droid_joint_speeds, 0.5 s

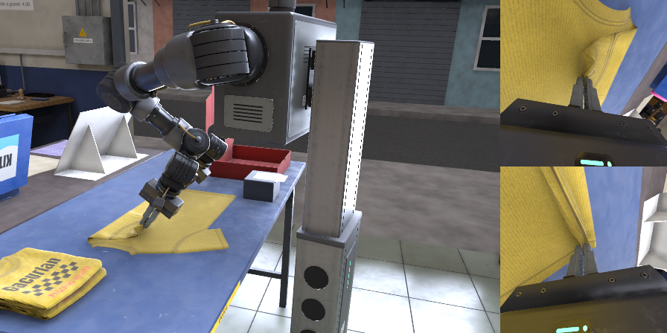R joints 72 37 -131 111 0 -59 -155, 508 -219 827, 65 10 -75, 74 12 66, 4. L joints 78 -15 -144 117 -83 -51 158, 388 115 832, 54 9 -84, 83 13 54, 4. Torso joints 825. Base. Camera -332 968 1331, 40 -87 -28, -90 -43 4

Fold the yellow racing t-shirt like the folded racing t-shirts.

[-0.01, -0.01, -0.04, 0.00, 0.12, -0.02, -0.08, 0.94, -0.04, -0.03, -0.03, -0.02, -0.05, -0.02, 0.07, 0.94, 0.000, 0.000, 0.000, 0.000]
